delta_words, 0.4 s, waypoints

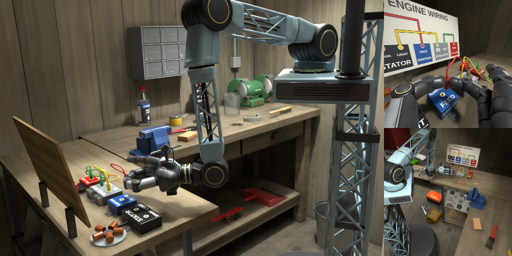R -221 412 984, -99 8 8, 8 1 100, 4, tips 0 -16 159, 30 94 176, 0 11 161, -30 94 177. Base. Camera 510, -1 25 97, 100 4 0

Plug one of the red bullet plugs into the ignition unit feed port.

R left 11 down 6 near 10 ccw 1 tipleft 1 close 4t500516489i500500501m500475483r500500500 B500500500
